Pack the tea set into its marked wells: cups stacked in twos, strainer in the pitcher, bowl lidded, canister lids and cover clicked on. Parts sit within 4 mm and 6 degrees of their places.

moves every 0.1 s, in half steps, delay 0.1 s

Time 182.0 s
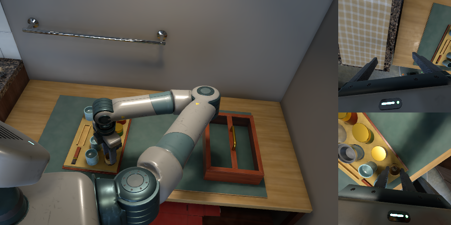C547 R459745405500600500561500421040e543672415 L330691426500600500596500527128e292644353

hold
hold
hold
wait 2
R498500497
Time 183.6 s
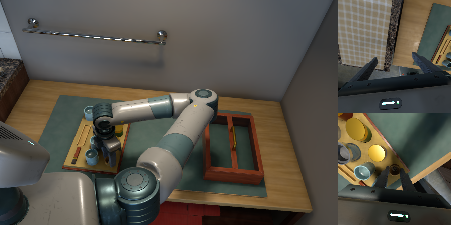C547 R459750405500600500561500421040e543676415 L330691426500600500596500527128e292644353

hold
hold
R500486500
R500464500
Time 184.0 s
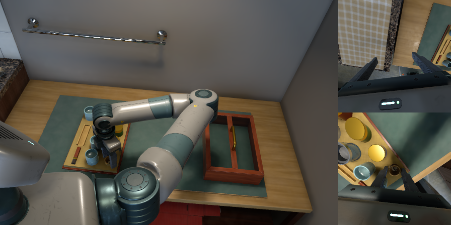C547 R459750404500600500561500421051e543676415 L330691426500600500596500527128e292644353

R513434502500506500500
R534408506502518499500
R569398510502536499500e568432466
R602402516500554500500
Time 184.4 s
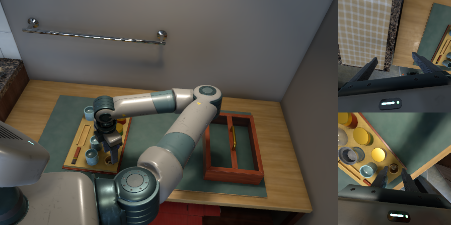C547 R461740405500600500557500418051e545671415 L330691427500600500596500527128e292644353

R632416522500568500500
R650430525500578500500
R658446527500582500500
R662456527500586500500
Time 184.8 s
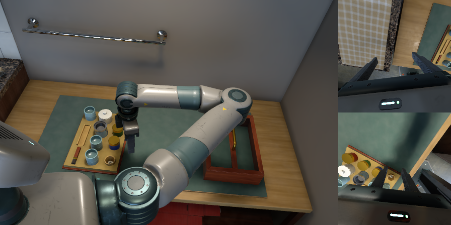C547 R482727409500600500523500403051e563662402 L330691426500600500596500527128e292644353

R662466527499586498500
R663472529499586498500
R663478529501586497500
R665484528501586497500
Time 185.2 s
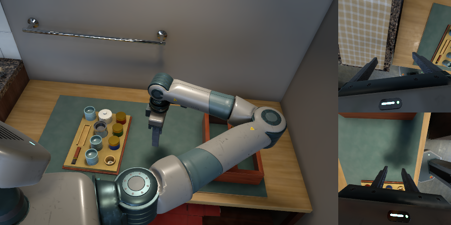C547 R508722414499600499476499403051e583659380 L330691426500600500596500527128e292644353

R665488528501586497473
R665490528502586499500
R663492529502586499500
R662496527501586497500
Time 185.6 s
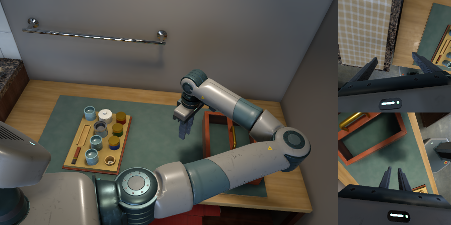C547 R534720419499600500434499425024e593658360 L331691426500600500596500527128e292644353

R663496529501586497500
R663498529501586497500e513502451 Le502500503
R659500529501584497500e509504464
R651502527501580497500e506504475
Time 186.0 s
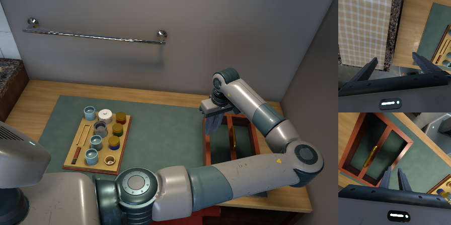C547 R561720424499600499407499464024e597657348 L331691426500600500596500527128e292644353

R630504523501568497500e504502486
R601506517501554497500e501502495
R567506511501536497500
R536508506
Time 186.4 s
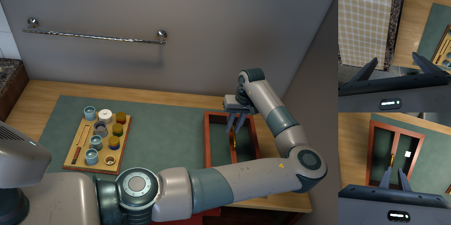C547 R581721427499600499400499501024e598658344 L331691427500600500596500527128e292644353

R514510504
R503510501
R499508498502500499500
hold
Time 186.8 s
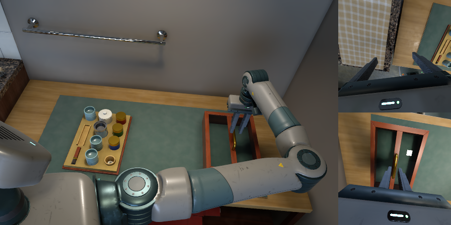C547 R584723428500600499400500506024e598658344 L331691427500600500596500527128e292644353

hold
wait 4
R496496498
hold
hold
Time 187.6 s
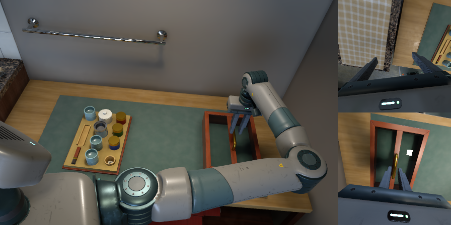C547 R584723428500600500400500506024e598658344 L331691427500600500596500527128e292644353

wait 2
R498518497
R498538497
R497558495
R498564497
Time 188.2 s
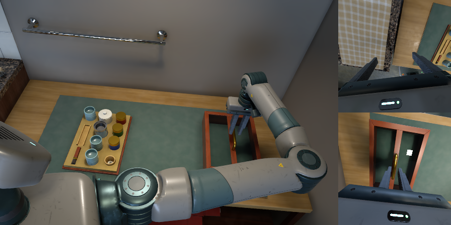C547 R584725428500600500400500506024e598658344 L331691426500600500596500527128e292644353

R498556497
R499540498
R499522498
R498508497500500500476
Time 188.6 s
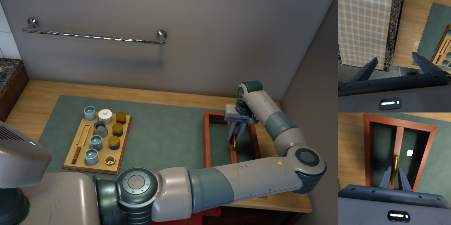C547 R584735428500600500400500506024e598658344 L331691427500600500596500527128e292644353

hold
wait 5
R499490498
R495482499
R474472499
